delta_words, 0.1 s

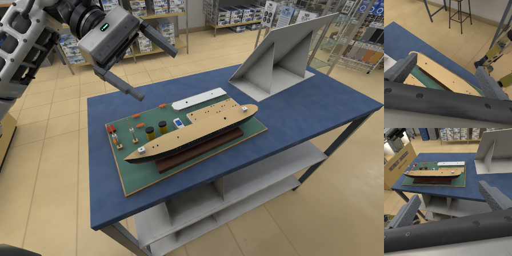R 382 115 139, -59 40 70, 74 -8 67, 110. L -72 167 316, 81 52 -27, -49 35 -80, 110. Base. Head 13 46. Camera 446, 0 72 69, 100 0 0

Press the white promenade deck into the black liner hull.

R right 0 B500500500
